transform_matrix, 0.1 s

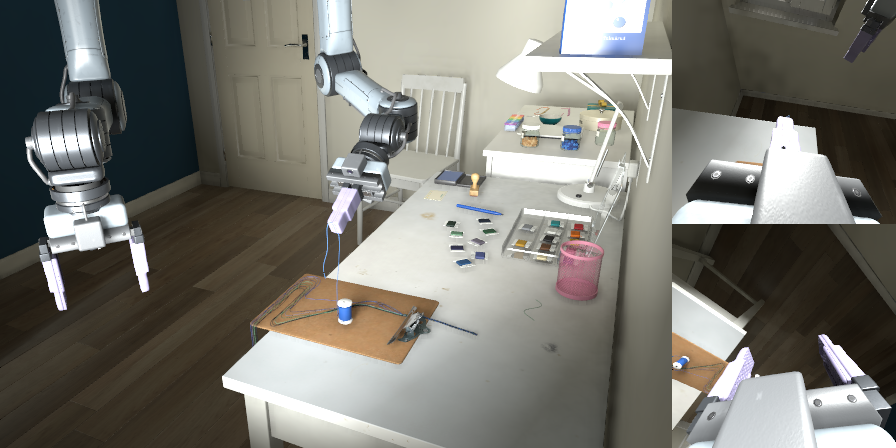R 448 -295 240, 0 0 -100, 0 -100 0, 94. L 419 69 253, 53 -68 -50, -79 -61 0, 0. Base. Camera 1200 -269 611, -85 36 -39, 41 91 -4
right matrix: 1.000 0.000 0.001 0.448 0.000 -1.000 0.000 -0.295 0.001 0.000 -1.000 0.240; gripper: 0.094
left matrix: 0.307 -0.791 0.530 0.419 -0.396 -0.612 -0.685 0.069 0.866 0.000 -0.500 0.253; gripper: 0.000
base: 0.000 0.000 0.000

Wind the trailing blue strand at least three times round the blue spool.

right matrix: 1.000 0.000 0.000 0.447 0.000 -1.000 0.000 -0.295 0.000 0.000 -1.000 0.240
left matrix: 0.309 -0.790 0.530 0.430 -0.397 -0.613 -0.683 0.120 0.864 0.001 -0.503 0.248
